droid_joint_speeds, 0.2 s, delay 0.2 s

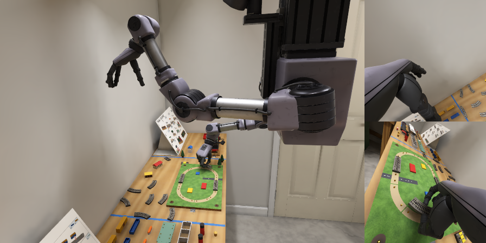R joints -7 45 82 83 -64 -74, 370 -473 893, 0 0 -100, 56 83 1, 11, tips 15 27 108, 22 62 110, 5 45 64, -12 42 57, -28 39 52. L joints 80 -22 71 162 115 -172, 623 -33 1485, 0 0 -100, -100 0 0, 96, tips 15 12 123, 26 -105 124, 5 -106 125, -16 -106 122, -40 -102 103. Torso joints 790. Base. Camera 240 815 1606, 19 -93 -30, -98 -18 -5

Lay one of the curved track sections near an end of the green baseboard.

[-0.02, 0.02, 0.01, 0.02, 0.01, -0.01, 1.00, 0.000, 0.000, 0.000, 0.000, 0.000, 0.000, 0.000, 0.000, 0.000, 0.000, 0.000, 0.000, 0.000, 0.000, 0.000, 0.00, 0.00, 0.00, 0.00, 0.00, 0.00, 0.00, 0.000, 0.000, 0.000, 0.000, 0.000, 0.000, 0.000, 0.000, 0.000, 0.000, 0.000, 0.000, 0.000, 0.000, 0.000, 0.000, 0.000, 0.000, 0.00]
